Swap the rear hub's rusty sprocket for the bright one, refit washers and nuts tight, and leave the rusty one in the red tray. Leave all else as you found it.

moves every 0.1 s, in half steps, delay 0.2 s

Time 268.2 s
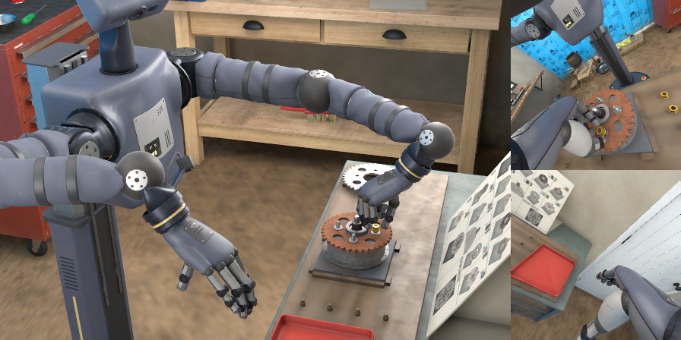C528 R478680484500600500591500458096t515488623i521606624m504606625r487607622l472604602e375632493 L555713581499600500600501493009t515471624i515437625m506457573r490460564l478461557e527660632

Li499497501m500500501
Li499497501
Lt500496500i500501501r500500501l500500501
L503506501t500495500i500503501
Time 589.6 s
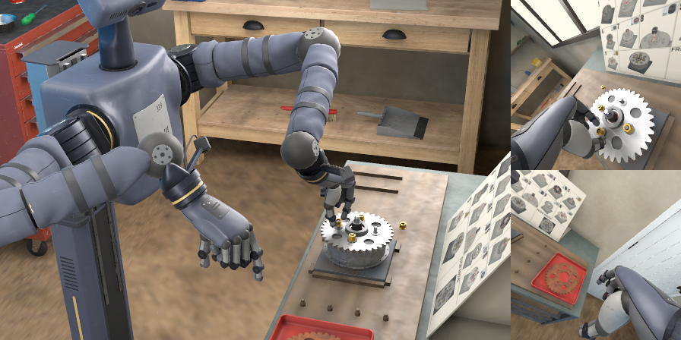C528 R483680502500600500591499458056t515499625i515595626m506544574r490540565l478539559e386649485 L536712588500600500446500416010t515471624i516436625m506456574r490460566l479461559e529639641

L500500500500446500500e474460463
L498500501500464500500e464440461
L500496500500480500500e472454475
hold
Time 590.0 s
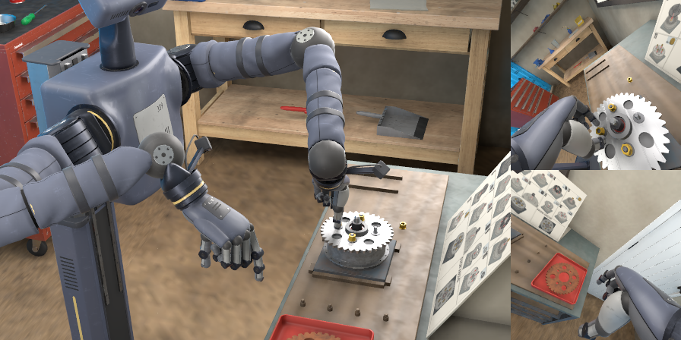C528 R484680502500600500591500458056t515499625i515595626m506544574r490540565l478539559e386648485 L536713588501600500489500401010t515471624i516436625m506456574r490460566l479461559e523632633

hold
hold
hold
hold
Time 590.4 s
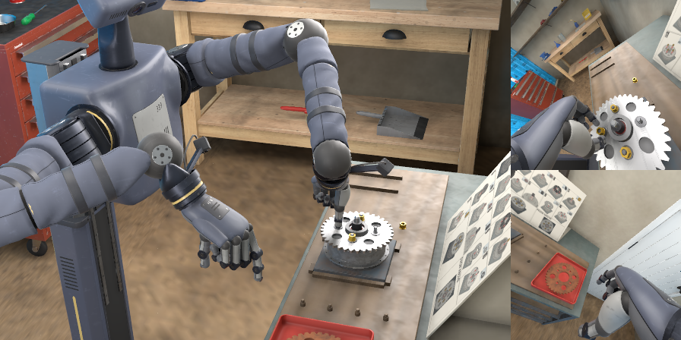C528 R484680502500600500591500458056t515499625i515595626m506544574r490540565l478539559e386648485 L536713588500600500490500400010t515471624i516436625m506456574r490460566l479461559e522630631

L497500499
hold
hold
L500502500t500497500i500501500
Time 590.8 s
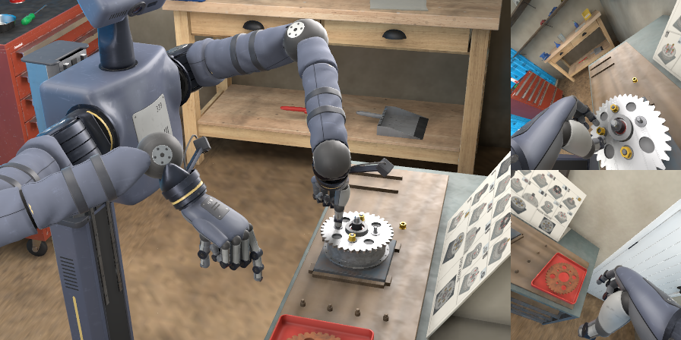C528 R484680502500600500591500458056t515499625i515595626m506544574r490540565l478539559e386648485 L536713588500600500490500400010t515471624i516436625m506456574r490460566l479461559e522630631

L498506501t500495500i500503500
L498504501500502500500t500495500
L500502500500506500500t500495500i500504500
L500500500500528500500t500496500i500504500
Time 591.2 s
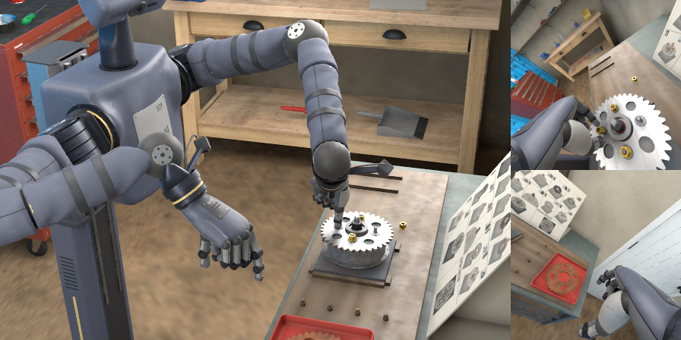C528 R484680502500600500591500458056t515499625i515595626m506544574r490540565l478539559e386648485 L536713588500600500489500401004t515467624i516439625m506456574r490460566l479461559e522630631

L500500500500554500500t500501500
L501500502498578501500t500496499i500503499e508484529
L501500502498596501500t500491497i501508497m500500498r500500498l500500498e524502553
L500500500500606500500t501485495i502513495m500500497r500500497l501500497e534516570
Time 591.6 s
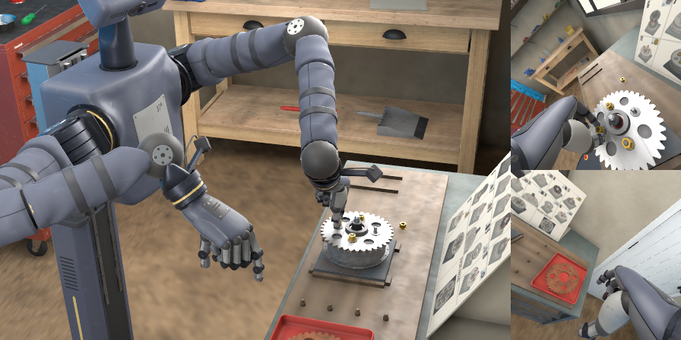C528 R483680502500600500591500458056t515499625i515595626m506544574r490540565l478539559e386648485 L536713588500600500446500416003t515466625i516440625m506456574r490460566l479461559e523628634

L500500500499606498500
L500498500499606498500t501486495i502513495m500500497r500500497l501499497
L500498500500606500500m500500497r500500497
L500498500500606500500i502513496m500500497l500500498
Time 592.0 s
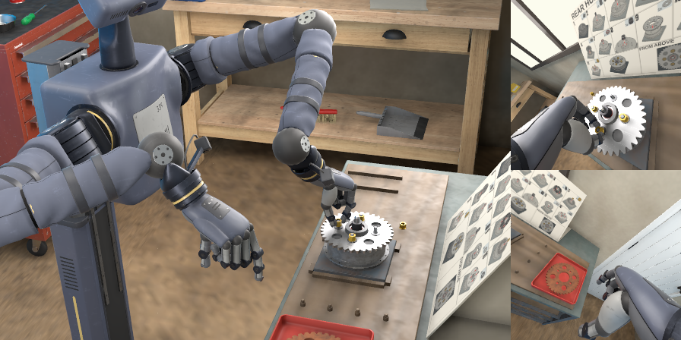C528 R484680502500600500591500458056t515499625i515595626m506544574r490540565l478539559e386649485 L536714588500600500404500471001t515464624i516441625m506456571r490460563l479461556e528628650

L500498500498606501500m500500497r500500497l500500498e506494597
L500500500498606501500
L500500500500604500500m500500497r500500497l500499498e498500588
L500498500500594500500
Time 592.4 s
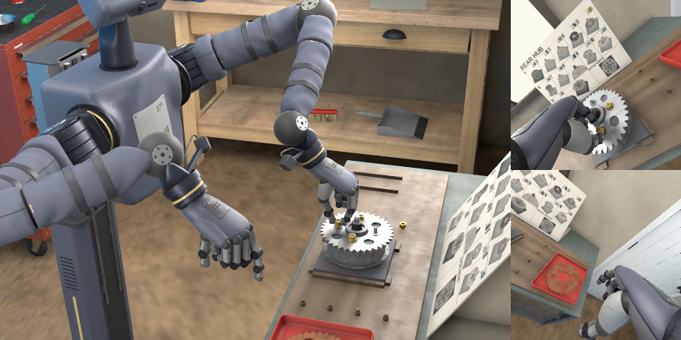C528 R484680502500600500591500458056t515499625i515595626m506544574r490540565l478539559e386649485 L536714588500600501418499557000t515464624i516441625m506456567r491460559l479460553e530627670

L498500501498580501500t502487496m500500497r499499498l500499498e490486543
L498500501498572501500
L498498501498560501500m500500497l500499499
L499498498500546500500i502514495m500499498r500499499e496492502
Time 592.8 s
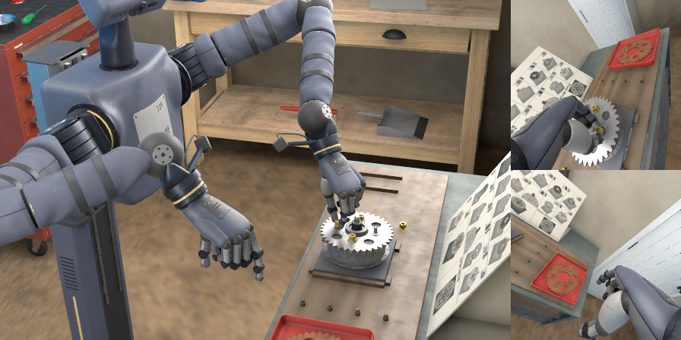C528 R484680502500600500591500458056t515499625i515595626m506544574r490540565l478539559e386648485 L536714588500600500464500593000t514463624i516440625m506456564r490459557l478459551e528624679

L499498498500542500500e510532518
L499498498500542500500e520566531
L500500500500546500500r500498499e522586536
L498500501500558500500e522604526
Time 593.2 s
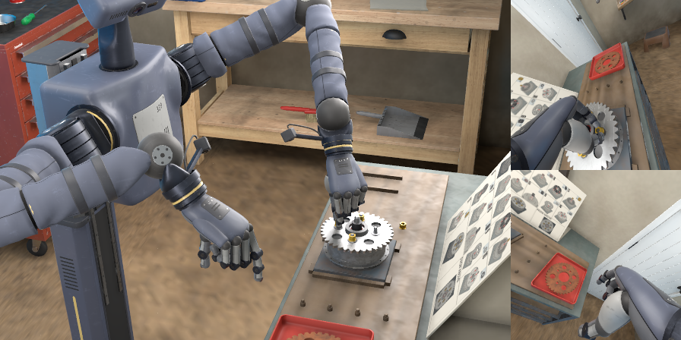C528 R484680502500600500591500458056t515499625i515595626m506544574r490540565l478539559e386649485 L536713588500600500495500600001t514464624i516441625m506455563r490458556l478458551e529630683

L497498499500570500500e518610512
L498498501500578500500e515600485
L500500500500592500500
L498500501500598500500
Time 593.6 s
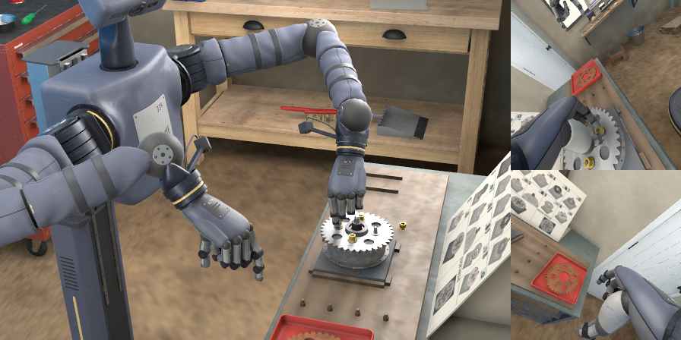C528 R484680502500600500591500458056t515499625i515595626m506544574r490540565l478539559e386649485 L536713588500600500539499592001t514464624i516441625m506455563r490457556l478458551e533652685

L497498499498584501500e509516433
L497498499500562500500
L498498501502534499500
hold
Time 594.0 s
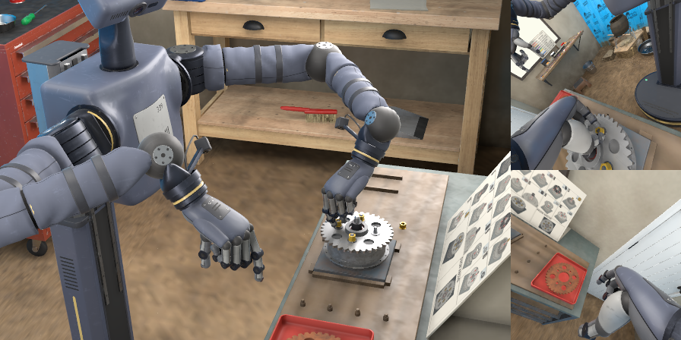C528 R484681502500600500591500458056t515499625i515595626m506544574r490540565l478539559e387649485 L536713588500600499585501553002t515465624i516442625m506455563r490457556l478458551e535658672

hold
L498498501
Lt502490497i501508497
L498494501t500498499i500502499
L498492501499492498500t500501500i500499500
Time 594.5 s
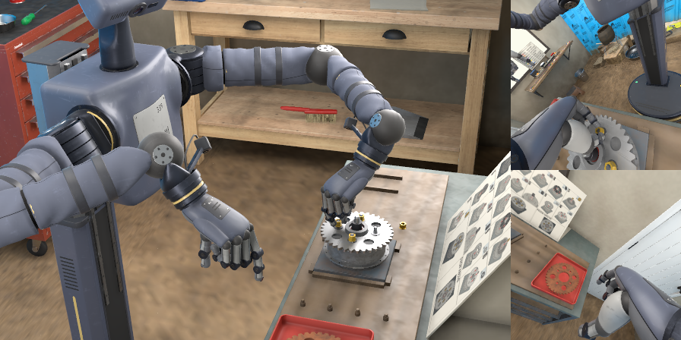C528 R484680502500600500591500458056t515499625i515595626m506544574r490540565l478539559e387649485 L536714588499600500587501548002t514465624i516442625m506455563r490457556l478458551e535658670

L498494501499470498500t500502500i500498500
L500498500500442500500t500503500i499496500
L501500502500418500500e491480571
L501500502500408500500t501502500i500498500
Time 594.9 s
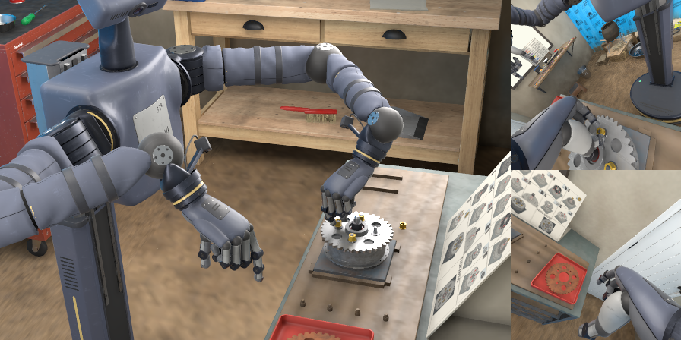C528 R484680502500600500591500458056t515499625i515595626m506544574r490540565l478539559e386649485 L536713587500600500579500562005t514468625i516440625m506455563r490457556l478458551e535657676

L498498501500414500500t501502500i500499500m500500502r500501502l500501502e488452553
L498500501500424500500m500502507r500502505l500501503
L500500500499430498500m500501504r500501504l501503504e489444520
L500500500500436500500m500501507r500502506l501501505
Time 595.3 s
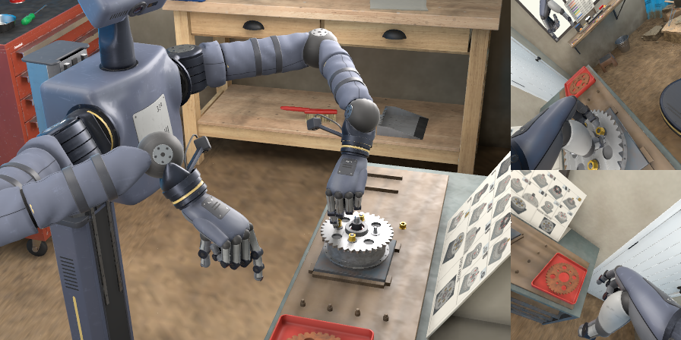C528 R484680502500600500591500458056t515499625i515595626m506544574r490540565l478539559e386648485 L536713588500600501520499598009t515470625i515437625m506455565r490458558l478459553e532648687

L498498501498438501500i500499501m500499504r500501505l500500503
L498500501500438500500l500500503e498486501
L500500500500434500500m500500502r500500502
L502500499500428500500m500501503r500500502
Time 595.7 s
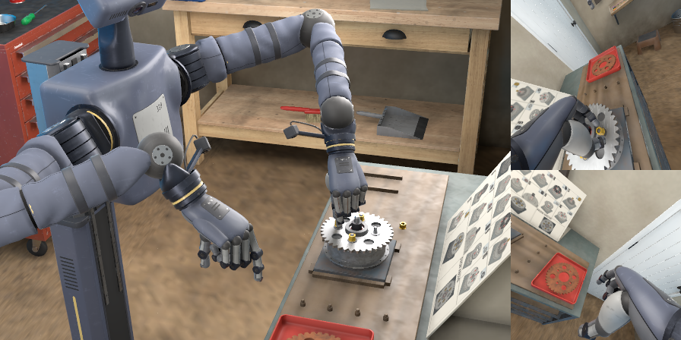C528 R484680502500600500591500458056t515499625i515595626m506544574r490540565l478539559e386648485 L536713588500600500473500596010t515471625i515435626m507456571r490459564l478460557e531640688

L501498497500424500500m500500502l500500501
L501498497500412500500m500500502
L502500499500402500500e510498422
L502502499502396499500i499500500
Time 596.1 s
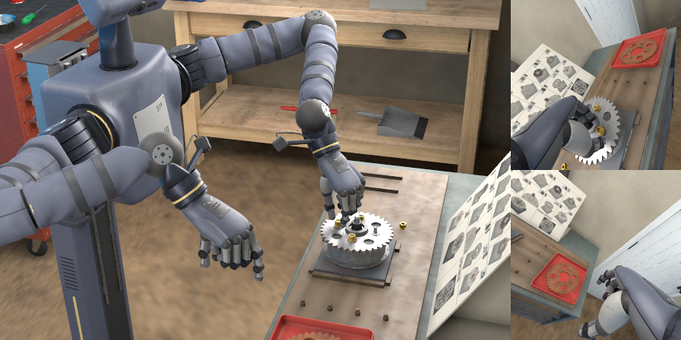C528 R484680502500600500591500458056t515499625i515595626m506544574r490540565l478539559e386648485 L536713588499600500431499573010t515471625i516436626m507456574r490460566l478461559e533642681

L502502499502394499500e503502394
L500502500502394499500i499499500
L501502502503394501500i499497500e493510407
L499502503503396501500e484492405
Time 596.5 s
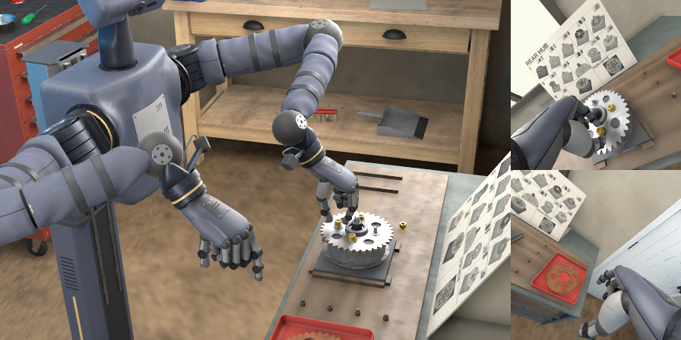C528 R484680502500600500591500458056t515499625i515595626m506544574r490540565l478539559e386648485 L536712587500600499400500494009t515471625i515438626m507456574r490459566l478461559e534643661

L498500501503396501500i500499500e479484415
L498498501503394501500e479486429
L498500501501398502500e478486438
L500500500501410502500e479482450
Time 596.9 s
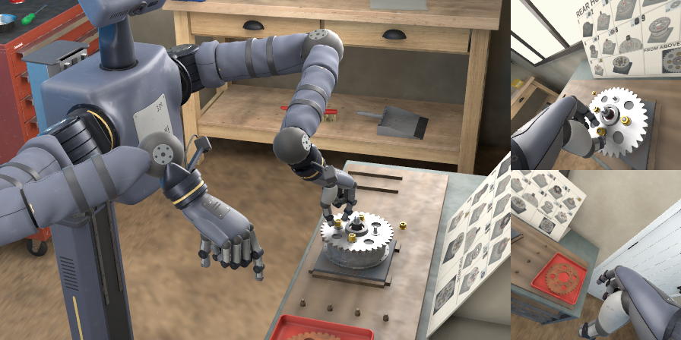C528 R484680502500600500591500458056t515499625i515595626m506544574r490540565l478539559e386649485 L536713588500600500434500425010t515471625i515436626m507456575r490459566l478461559e530641644

L500500500501426502500e480478463
L498500501501448502500e468450459
L500498500500468500500e464442461
L502496499499484498500e477464477
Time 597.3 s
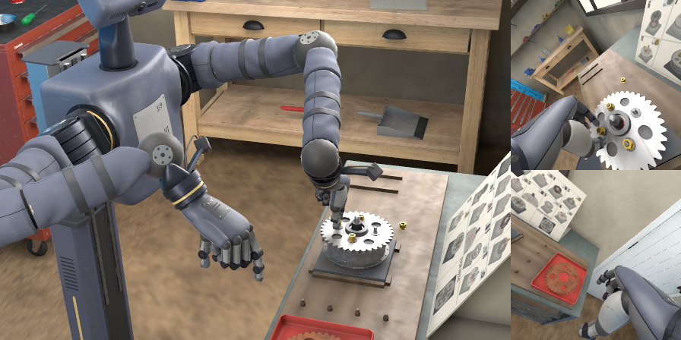C528 R484680502500600500591500458056t515499625i515595626m506544574r490540565l478539559e386649485 L536713588500600500480500402010t515471625i515436626m507456575r490459566l478461559e525634634

L500498500
hold
hold
hold
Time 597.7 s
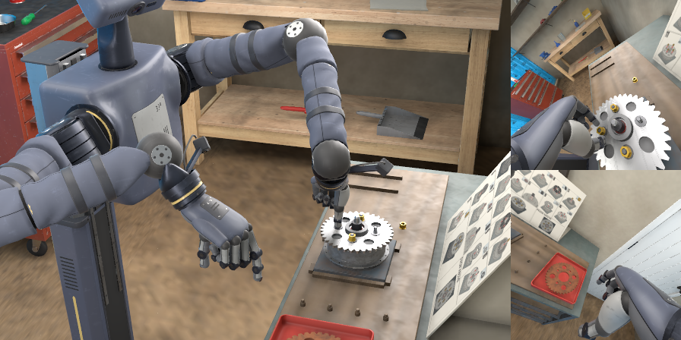C528 R483680502500600500591499458056t515499625i515595626m506544574r490540565l478539559e386648485 L536713587500600500491500400010t515471625i515436626m507456575r490459566l478461559e522629631

L498502501t500495500i500505500
L500506500t500494500
L500504500500502500500t500494500i501506500
L500502500500506500500t500494500i501506500
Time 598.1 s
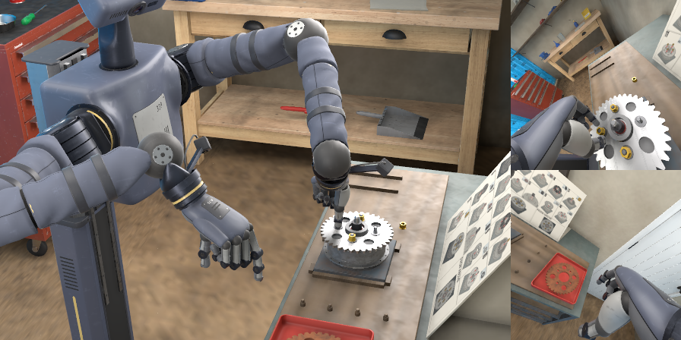C528 R484680502500600500591500458056t515499625i515595626m506544574r490540565l478539559e386648485 L536713588500600500490500400007t515469625i515438626m507456574r490459566l478461559e522630631

L500500500500528500500t500497499i500504499
L500500500500554500500t501491497i502509497m500500498r500500498l501500499
L501500502500578500500t501486495i502514494m500500497r500500497l501500497e508486529
L501500502500596500500t501485495i502515494m500500497e524502551
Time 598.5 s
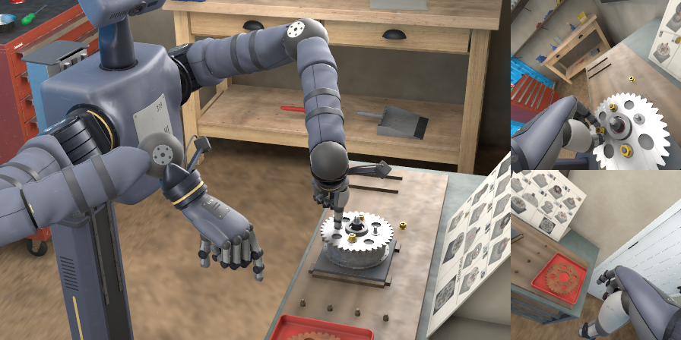C528 R484680502500600500591500458056t515499625i515595626m506544574r490540565l478539559e386648485 L536713588500600500469500405002t515465625i516441626m507456574r490459566l478461559e522628632

L500500500500606500500t501485495i502516495m500500497r500500497e534516570
L500500500500608500500m500500497r500500497l501499498e537526582
L500498500500606500500m500500497l501499498
L500500500498606501500i503515494m500500497r500500497l500499498
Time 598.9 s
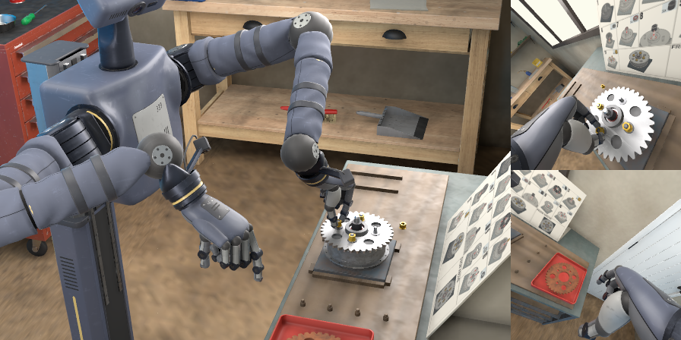C528 R484680502500600500591500458056t515499625i515595626m506544574r490540565l478539559e386649485 L536714588500600500412500453001t515465624i516442626m507456570r490460562l479461556e528631646

L500500500498606501500
L498500501499606498500t502485495m500500497r500500497l500500498e506496597
L499500498500606500500
L499500498500604500500m500500497r499499498l500499498e497502590
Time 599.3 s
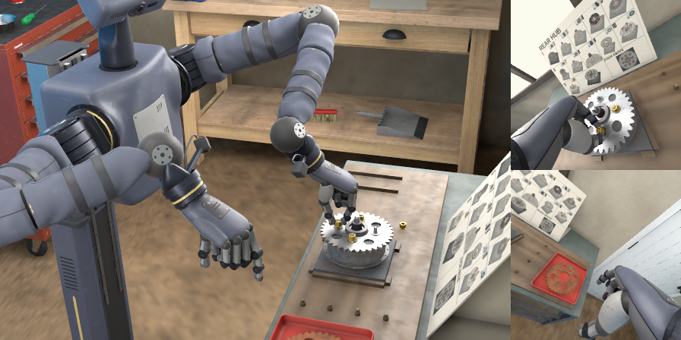C528 R484680502500600500591499458056t515499625i515595626m506544574r490540565l478539559e386649485 L536713588500600500402500520001t516465625i516442626m507456567r490460559l479460554e531630666

L498498501498594501500
L498500501498582501500m500499498r500499499l500499499e491490545
L498500501499572503500
L498498501499560503500t503486495m500499498r500499499
